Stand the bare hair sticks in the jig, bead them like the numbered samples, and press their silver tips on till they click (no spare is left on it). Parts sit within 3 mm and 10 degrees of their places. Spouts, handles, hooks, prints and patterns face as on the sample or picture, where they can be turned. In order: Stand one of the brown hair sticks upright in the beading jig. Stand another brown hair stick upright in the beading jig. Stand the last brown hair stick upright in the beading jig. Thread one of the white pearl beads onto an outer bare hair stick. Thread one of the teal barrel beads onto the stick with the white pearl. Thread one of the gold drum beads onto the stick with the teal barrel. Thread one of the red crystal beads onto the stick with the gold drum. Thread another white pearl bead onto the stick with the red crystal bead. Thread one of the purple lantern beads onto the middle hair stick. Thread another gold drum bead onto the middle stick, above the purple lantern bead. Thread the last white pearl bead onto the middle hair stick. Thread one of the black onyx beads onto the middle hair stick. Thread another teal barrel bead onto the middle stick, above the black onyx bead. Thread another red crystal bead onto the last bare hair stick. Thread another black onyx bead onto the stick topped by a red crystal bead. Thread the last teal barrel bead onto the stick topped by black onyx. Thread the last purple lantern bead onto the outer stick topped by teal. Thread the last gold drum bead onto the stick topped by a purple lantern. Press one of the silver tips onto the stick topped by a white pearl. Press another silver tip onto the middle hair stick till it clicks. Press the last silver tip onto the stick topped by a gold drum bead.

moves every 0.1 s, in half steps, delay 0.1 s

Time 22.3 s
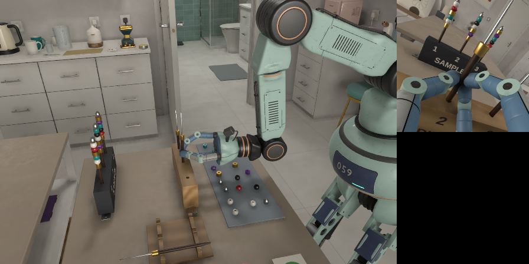C529 R490616430401498488488500599005t500487647i507506644m494506645e550529433

hold
Rt500505498i497497498m503496498
R500498500t500501500i499500500m501500500
R500496500t500498500i502501500m498501500
R499494502t500496500i504502500m496502500
R502494501t500494499i505502500m492503500
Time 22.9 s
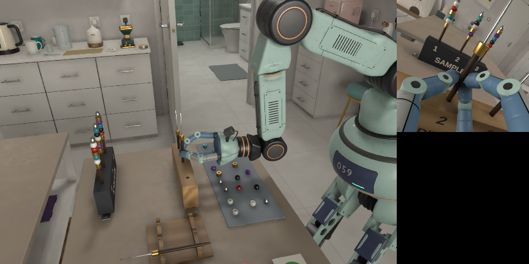C529 R490615430401499488488500599007t500486647i508507645m493507645e550529433

R506494502i506502501m491503501
R519492502500500497500t500498500i506502502m493502502
R529490502501500493500m496500501
R529486492504498485500
R522486479506496477500
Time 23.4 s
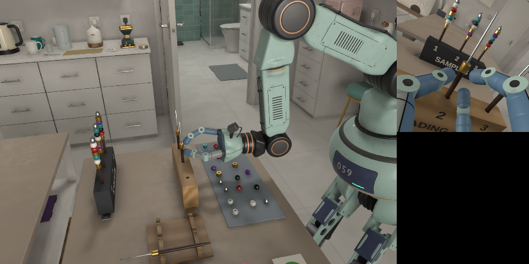C529 R494613431401501488488501599022t500480647i515510646m484510646e552525433

R510490459505492468500
R498494442506490461500
R490496436507490452500i501500500
R488496434507490447500
R489496437505490445500
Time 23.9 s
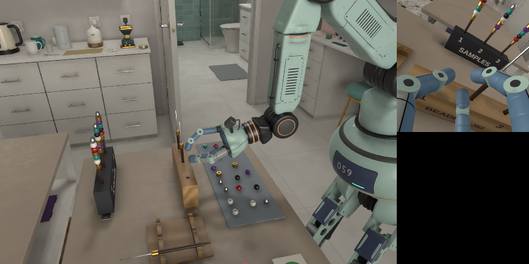C529 R495612419407533482481500598023t500481647i516510646m483509646e567505430

R487498439507492447500
R487498439508494445500
R489498437508496442500
R486500438510498442500
R485500435512500443500
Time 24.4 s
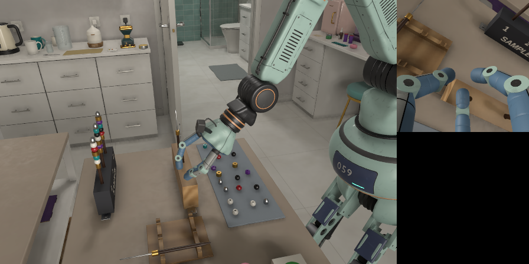C529 R492612401437575480476506597023t500480647i517510646m483509646e580494428

R486502430514502444500
R488502429514500447500
R486502430515500453500
R487502433515502458500
R487504439513502467500
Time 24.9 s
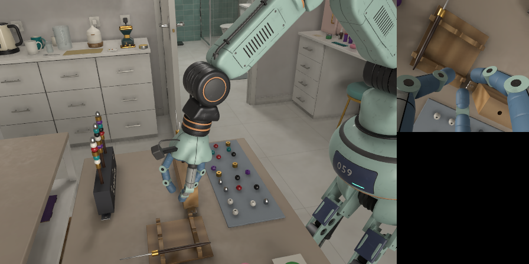C529 R489613383480598492480504598023t500480647i517510646m483509646e570507418

R488506442511500473500
R491520444
R491534450501500496500
R493536467
R497534485
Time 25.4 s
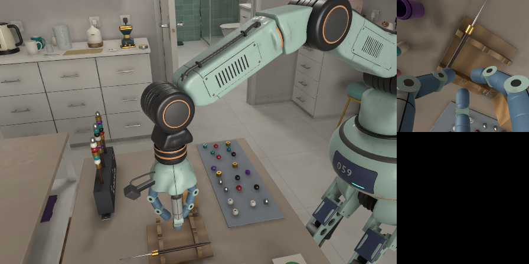C529 R487618367500600500481500598023t500480647i517510646m483509646e559529407

R498520496
hold
hold
hold
R500516500
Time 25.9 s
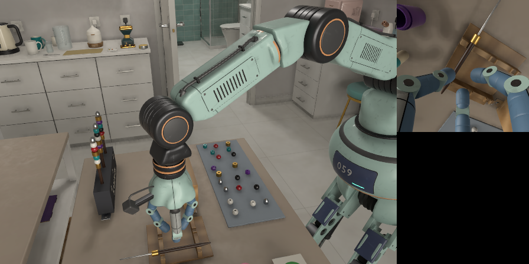C529 R486622365500600500481500598023t500480647i517510646m483509646e558533406

R500532500
R498548499
R498552499
R500542500
R500522500
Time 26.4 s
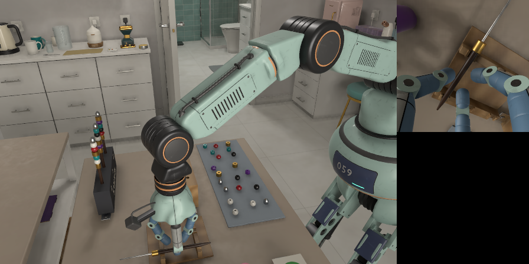C529 R486633365500600500481500598023t500480647i517510646m483509646e557538405

R500510500
hold
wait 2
Rt500506499i496498500m504498500
hold
Rt500505500i496498500m504498500
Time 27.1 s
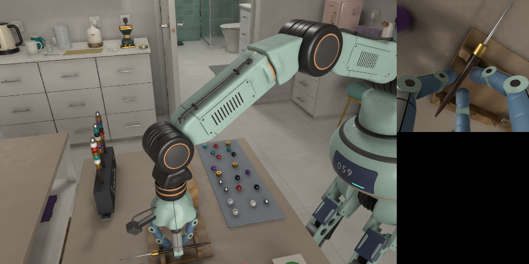C529 R486635365500600500481500598019t500484647i515509646m485509646e556539405

Rt500500501i496497500m504498500
Rt500499500i496497500m504498500
Ri496497500m504497500
Ri496497500m504497500
Ri495497500m505497500
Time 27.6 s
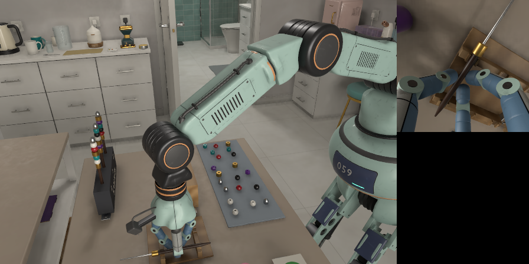C529 R486635365500600500481500598011t500484647i510506647m490506647e556539405

Ri497498500m505497500
Rt500502499i499499499m501499499
Rt500506498i495497497m504497497
Rt500509496i491494494m508494494
Rt500510496i489493493m511493493
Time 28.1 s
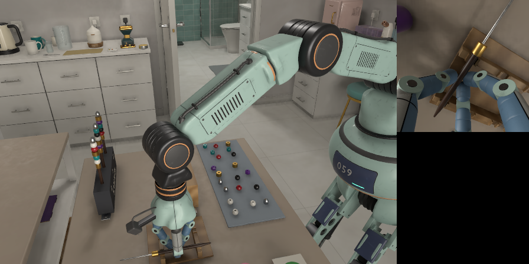C529 R486635365500600500481500598006t500484647i507505647m493505647e556539405

hold
R499496502
R500486503t500509496
R498472509
R494460521
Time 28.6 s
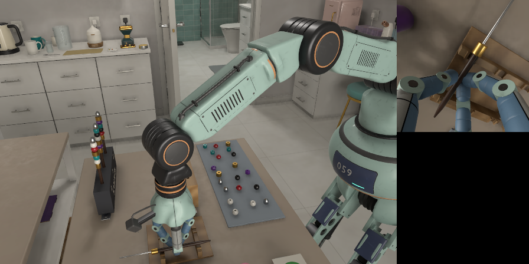C529 R486633366500600500481500598004t500485647i506504646m494504646e557538405

R492454529497500508500
R494452533489500520500
R497450536486500530500
R502446540484500539500
R505444542481498546500
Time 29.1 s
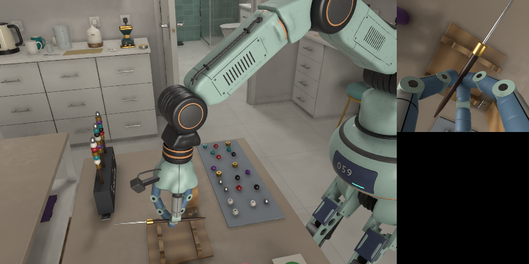C529 R484620374483598492480504598004t500485647i506504646m494504646e562520412

R509442546479496552500
R514448547482496555500
R517456547484496556500
R519462546484496556500
R520470549486498556500
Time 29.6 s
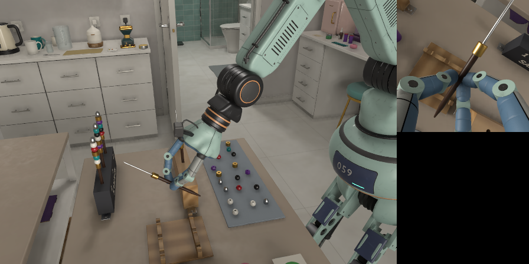C529 R486605386439575474473511596004t500485647i506504646m494504646e579496424

R519480551488500557500
R518488548489500555500
R520496549490502554500
R519502551492504552500
R517508552491506549500
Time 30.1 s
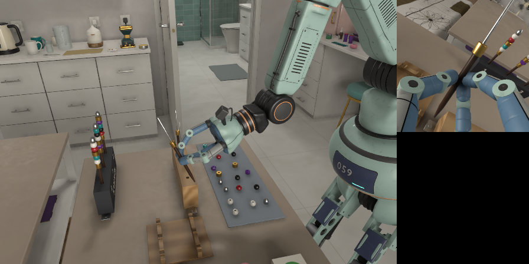C529 R491599399410532469469505595004t500485647i506504646m494504646e578496427

R514514552492508545500
R508518547495508535500
R500518538497506520500
R496514525498506509500
R497508510
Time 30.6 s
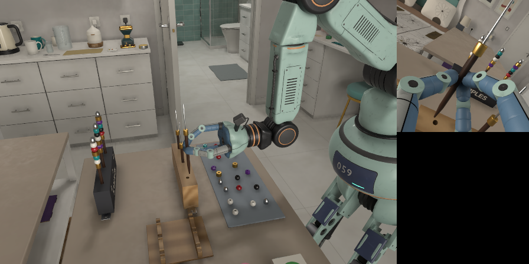C529 R494601412404502474474500596004t500485647i506504646m494504646e562512427

hold
hold
hold
R499508502499500502500
R499516502499500504500
R497530500501500506500
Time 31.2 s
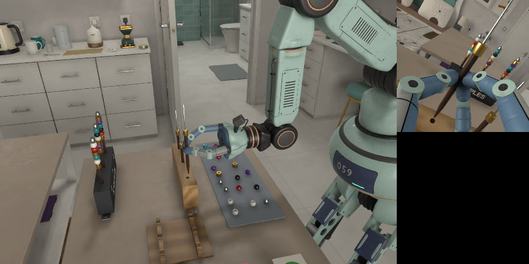C529 R494602413403501475475500597004t500485647i506504646m494504646e560515427

R498542499
R500548500
R500546500
R500536500
R500522500
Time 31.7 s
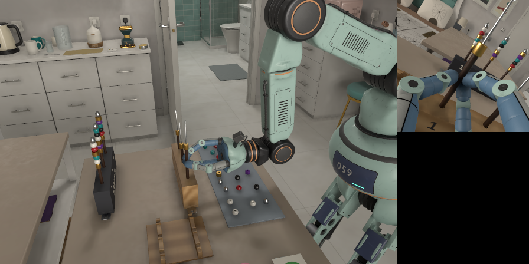C529 R493613413403498475475499597004t500485647i506504646m494504646e553527425

R500512500
hold
hold
R500498500t500507497i492495496m507495496
Rt500502499i497498499m502498499
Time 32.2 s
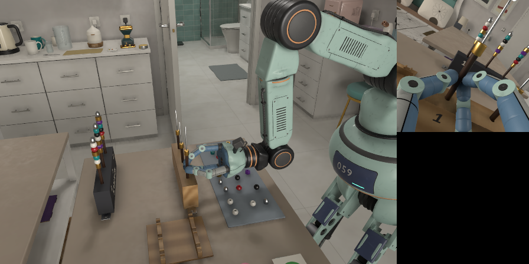C529 R493616413403498475475499597004t500485647i506504646m495504646e552530425

R500496500t500499500i501500500m499501500
R499494502t500497500i503501500m498502500
R502492501t500495499i505502499m496502499
R506494502t500493500i509505500m491504500
R515494504500500497500t500496500
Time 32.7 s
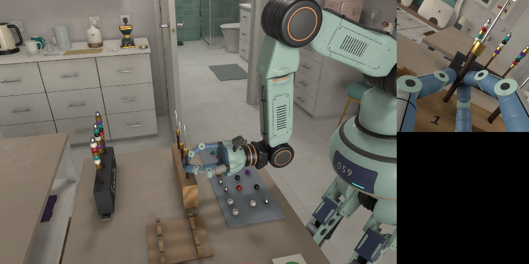C529 R493615413403498475475500597010t500481647i509505646m492506646e552529425

R521492506502500491500t500501500
R527484508507498475500t500503500m497502500
R529476508511498460500m498501500
R528472507513500452500
R523470506514500450500
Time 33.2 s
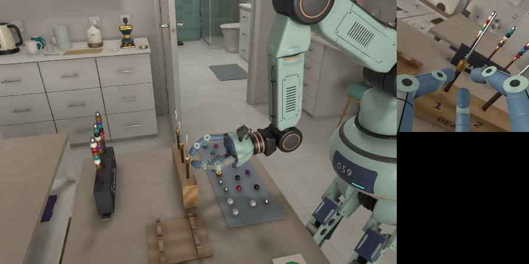C529 R499612415405516474474500597023t500480647i517510647m484510646e560514428

R521470506513500454500
R519474508511500460500
R515480504507500472500
R509486502505500484500
R504494501
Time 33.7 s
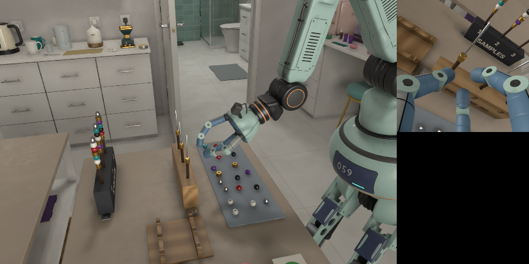C529 R505605416418553478474500596024t500480647i517510647m483510647e584490433

R500498500500500497500
hold
R500500500
hold
Rt500491503i508504503m492504503
Rt500471506i525514506m475514506
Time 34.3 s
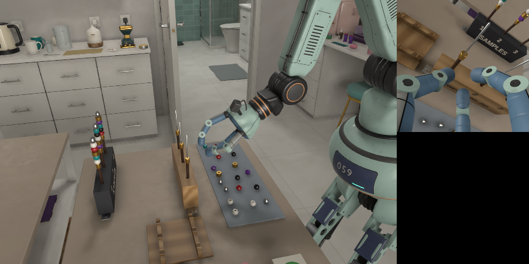C529 R506605416420556478474500596024t500480647i517510647m483510647e587488434

Rt500453503i543524503m458524503
Rt500453498i545526497m455526497
Rt500466494i532518494m468518494
hold
hold
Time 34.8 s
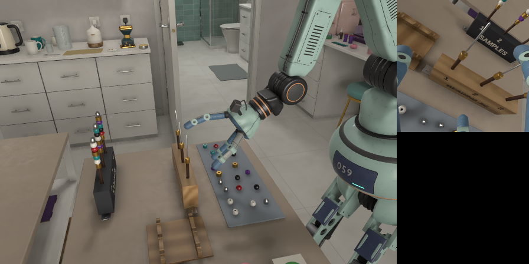C529 R506605416420556478474500596141t500422648i568539648m432539648e587488434

hold
hold
R510490503t500506500i495498500m505498500
R521480506502500501500t500513500i490494500m510494500
R526476503512494502500m510495500
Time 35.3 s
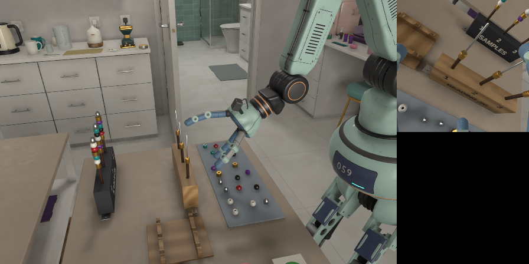C529 R507603417420555478474500596141t500422647i568539647m432539647e588487434

R527482498523484500500t500509499i492495499m509495499
R523494490534474499500t500506499i492496499m509495499
R519508482542466495500t500505500i491495500m509494500
R516516477549460493500t500505500i490495500m510494500
R516520477552456493500t500507500i490494500m511494500
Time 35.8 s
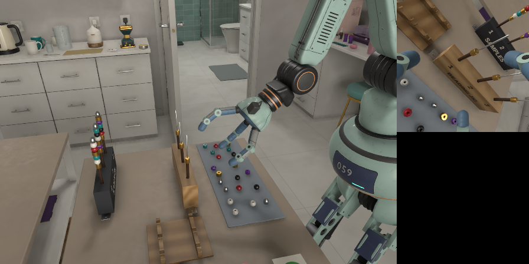C529 R514602414426563478453473584108t500436646i553531647m448530647e596483435

R513522477550452491500t500508500i490495500m510494500
R512522479550450491500t500508500i490494500m510494498
R508524481550448491500t500508500i490494496m510494494
R508524483546446491500t500508500i490494492m510494491
R507524485544446489500t500508500i489494487m512494488
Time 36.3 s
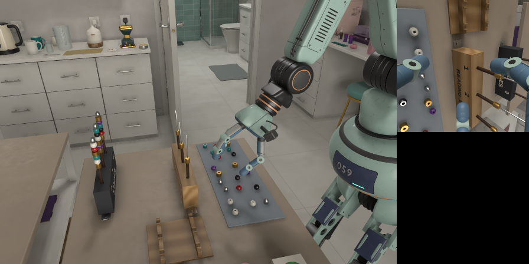C529 R518609409441579481421449533075t500448646i537521645m464520643e596483434

R506524487542448490500t500512495i490494490m510494492
R503520490530458491500t500512492i490494494m510495496
R502514494521470493500t500512489i490495498m508495499
R502512497515476494500t500512491i494497499m505497499
R501512496515478494500t500509494i495497499m504498499
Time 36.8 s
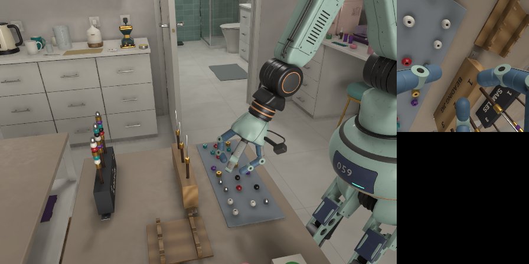C529 R519614406455588485413453484040t500466637i522513633m479512633e593485431

R501512496515476494500t500507497
R501518496520464491500t500505499
R501528496527448486500t500504500
R498532496528440481500t500504500
R497534498528438481500t500504499i498499499m502498499
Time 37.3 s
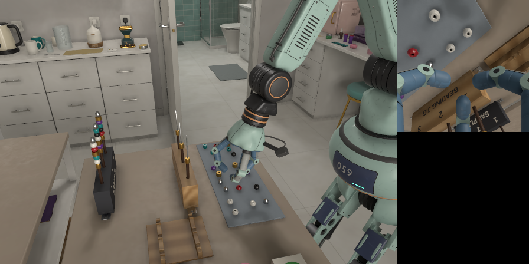C529 R520620405469595489422469446028t500476633i518511632m482511632e588489429

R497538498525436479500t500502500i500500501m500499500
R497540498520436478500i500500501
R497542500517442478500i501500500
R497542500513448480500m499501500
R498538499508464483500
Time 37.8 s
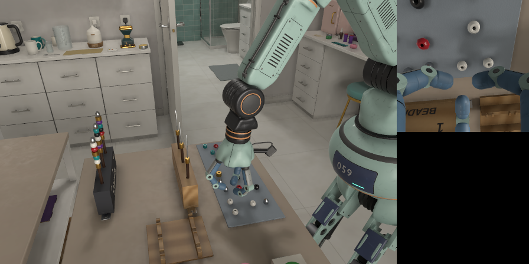C529 R520631405494600498463496407026t500479633i518510633m482510632e576498425

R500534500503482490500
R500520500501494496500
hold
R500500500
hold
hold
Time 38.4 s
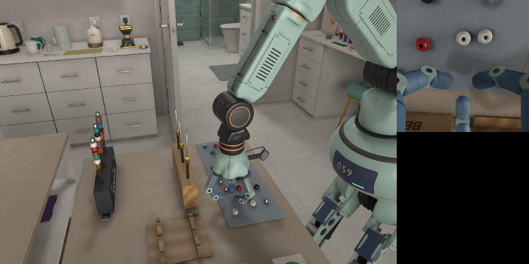C529 R520636405501600500475500403027t500479633i518510632m481511632e570505423

R509500502500498500500
R521500506500494500500
R538500510502484501500
R553500514502472501500
R548500513500476500500
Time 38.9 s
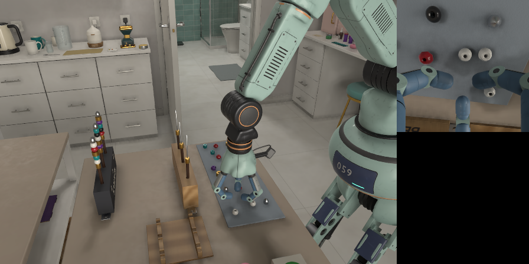C529 R526637407500600501484501401027t500479633i518510632m481511632e572502423

R534500509500488500500
R516500505
R504500501
hold
hold
R501500496500506500500
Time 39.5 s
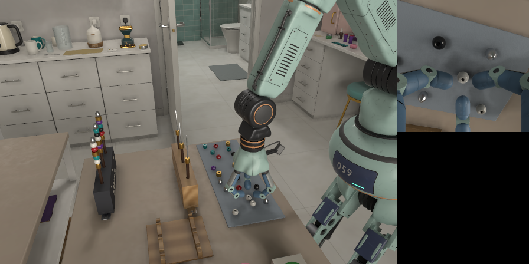C529 R532637408500600501493501400027t500479633i518510632m481511632e575499424

R505500491500516500500
R504500488498536499500
R506498487498554499500
R506498487501562498500
R504500485501560498500
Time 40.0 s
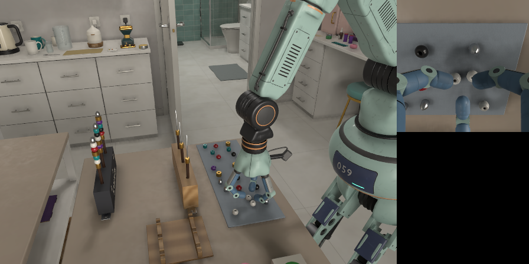C529 R534636406501600500462501408027t500479633i518510632m481511632e576499423

R504500485500544500500
R504500488499524502500
R502498494498510499500
hold
R500500500500500500500
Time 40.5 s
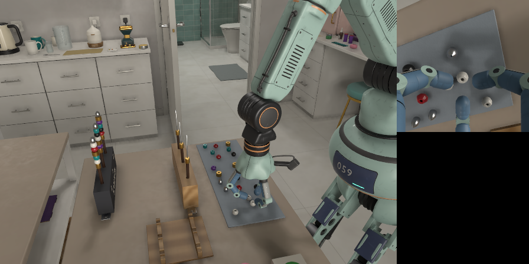C529 R535636403501600500437501422027t500479633i518510632m481511632e576499421

hold
R500500500
R499502502
R499514502
R500524500499500502500
R500526500
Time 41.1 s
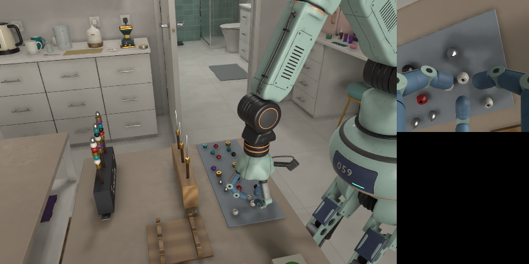C529 R535637403501600500437501422027t500479633i518510632m481511632e575500421

R502522501
R500512500
R500506500
hold
hold
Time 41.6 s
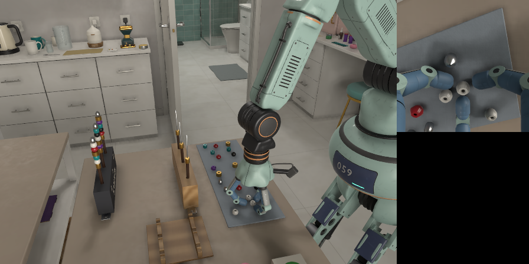C529 R535642403501600500437500422026t500479632i518510632m481511632e573503420

Rt500505500i496498500m504498500
hold
Ri496498500
Rt500503501i496498501m504498501
Rt500503501i496498501m504498501
Rt500503500i496498500m504498500
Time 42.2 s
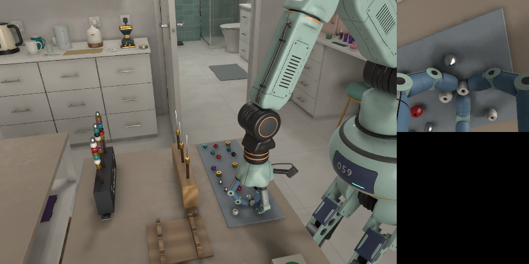C529 R535642403500600500437500422015t500485632i513507633m486508632e573503420

Rt500499500i499500500m504497500
Rt500501499i498499498m502499498
Rt500503498i495497497m504497497
Rt500506497i492496495m507496495
R500500500t500506497i492496495m507496495
R500490500t500505497
R497476500
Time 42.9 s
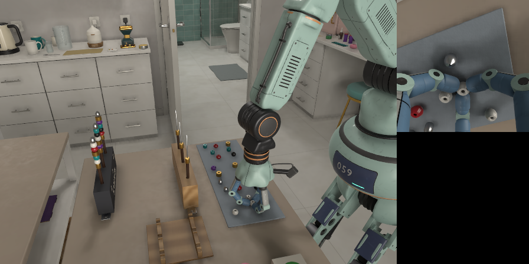C529 R535642403501600500437500422010t500487632i511506632m489506632e573503420

R489452501500498500500i493495495
R476430504500496500500
R460410509500488500500
R446396510501480498500
R436386510503474500500
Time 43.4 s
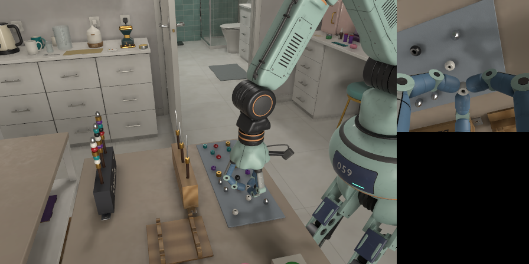C529 R529627404500600500441500419010t500487632i512506632m489506632e579496424

R432386512502472501500
R422390515500472500500
R414400515501474498500
R405422516501482498500
R405444516500490500500
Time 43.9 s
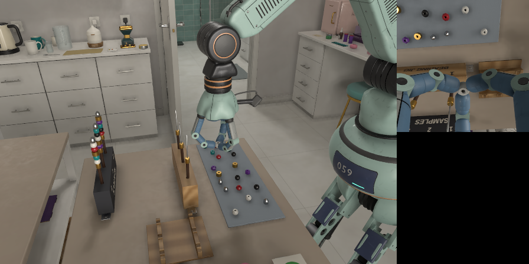C529 R509596408501600500463501407010t500487632i512506632m489506632e582492430

R426468513
R454486509
R478496505
R492500501
hold
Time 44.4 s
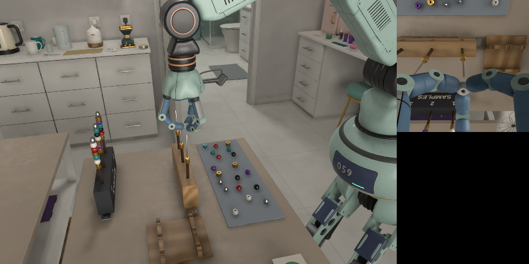C529 R493588411501600500467501406010t500487632i512506632m489506632e573499430

Rm507498496
hold
R503504500
R504506498500498503500
R501508498
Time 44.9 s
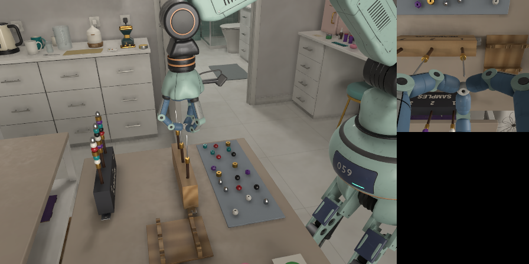C529 R492588411501600500467501406010t500487632i512506632m489507632e573499430

R500510500500500500500
R500512500
R500512500
R500512500
R500510500
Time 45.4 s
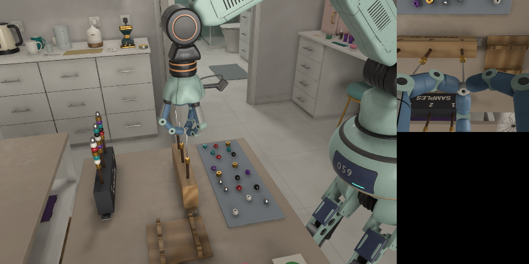C529 R493591411500600500468500405010t500487632i512506632m489507632e573499430

R500510500
R500510500
R500508500
hold
hold
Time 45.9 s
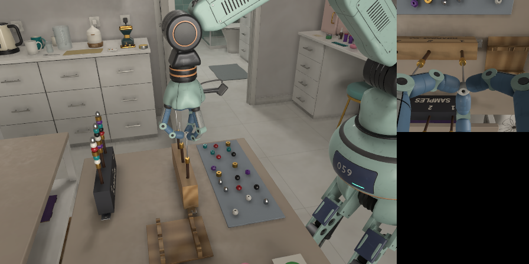C529 R493594411500600500468500405010t500487632i512506632m489507632e572500430

hold
R499514502
R498534503498502499500
R498554503
R499562502500500500500
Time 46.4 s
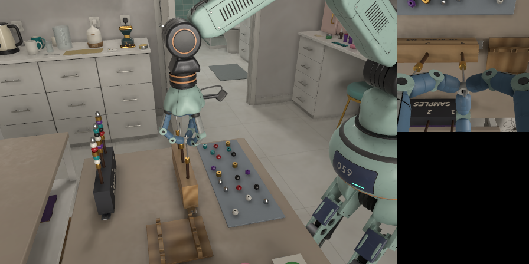C529 R492599411501600500467500406010t500487632i512506632m489507632e571501430

R500550500
R500530500i492496494m506496496
R500512500
hold
hold
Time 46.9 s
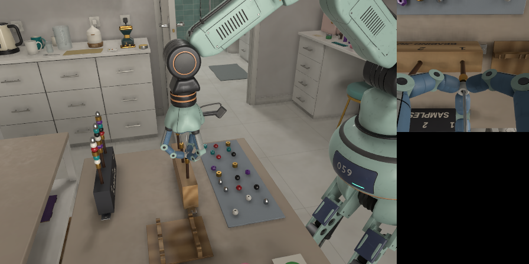C529 R492608411501600500467500406010t500487632i511506632m489506632e567505429

R500502500t500503498i494496496m505498497
Rt500501499i498499499m502499499
R500504500t500499500i501501500m499501500
Rt500497500i503502500m497502500
R500498500t500495500i504502500m496502500
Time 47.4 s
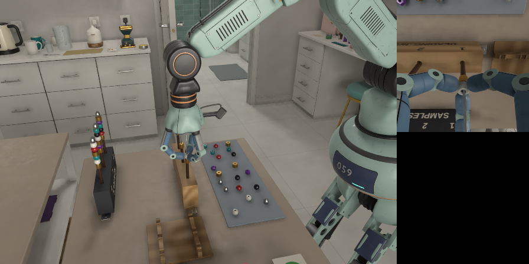C529 R492609411501600500467500406013t500486632i513507632m488507632e567505429

R500492500t500493500i506503500m494503500
R500484500t500495500i504502500
R500470500
R500444500m499501501
R500422503t500500501i500501501
